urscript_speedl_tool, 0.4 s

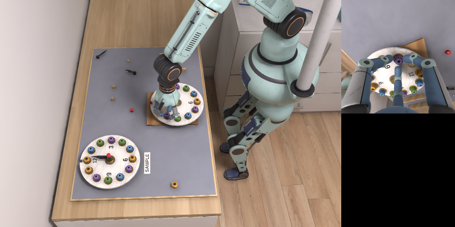R -8 1049 774, -1 100 -1, -62 0 78, 25, tips 0 -22 146, 18 10 146, -17 10 146. Base. Camera 1126, 0 81 59, 100 0 0

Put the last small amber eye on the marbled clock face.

speedl(in_tool([0.061, -0.098, -0.054, 0.00, 0.00, 0.00]), a=5)
rq_move(176)
set_thumb([0.000, -0.008, 0.000])
set_index([0.008, 0.005, 0.000])
set_middle([-0.010, 0.006, 0.000])
set_base([0.000, 0.000, 0.000])
